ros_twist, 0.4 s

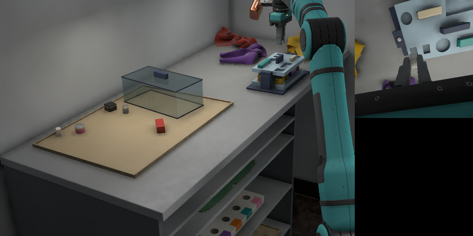R 512 -731 135, 0 0 -100, 8 100 0, 14. Base. Camera -153 1224 735, 47 -78 -41, -87 -49 -6

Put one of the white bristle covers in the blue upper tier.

twist: {linear: {x: -0.002, y: 0.003, z: -0.061}, angular: {x: 0.00, y: 0.00, z: 0.00}}
gripper: {position: 0.009}
cmd_vel: {linear: {x: 0.000, y: 0.000}, angular: {z: 0.000}}
